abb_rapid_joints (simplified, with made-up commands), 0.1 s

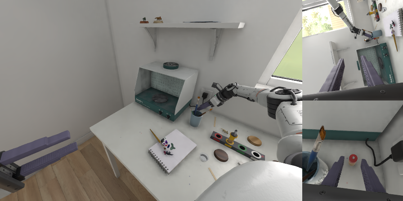R joints 67 78 -94 38 -37 51 -67, 473 -725 72, 57 8 -82, 13 -99 0, 46. L joints 86 58 -105 107 12 42 150, 430 26 312, 0 -100 0, 8 0 -100, 45. Torso joints 332. Base. Head -35 34. Camera 143 -51 580, 68 -47 -56, -57 -82 0
T_ROB_R: MoveAbsJ [67.0,77.5,-94.3,38.5,-36.9,50.9,-67.5], v10, fine, tool0;
T_ROB_R: g_MoveTo 45.8;
T_ROB_L: MoveAbsJ [86.4,57.7,-105.0,106.8,12.1,42.3,149.8], v10, fine, tool0;
T_ROB_L: g_MoveTo 45.5;
Set_torso [332.3];
Set_base [0.0,0.0,0.0];
Set_head [-34.9,34.0];

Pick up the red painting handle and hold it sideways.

T_ROB_R: MoveAbsJ [64.3,72.9,-93.4,32.0,-34.1,51.4,-70.1], v300, fine, tool0;
T_ROB_L: MoveAbsJ [86.4,57.7,-105.0,106.8,12.1,42.4,149.8], v10, fine, tool0;
Set_base [-0.2,0.0,0.0];
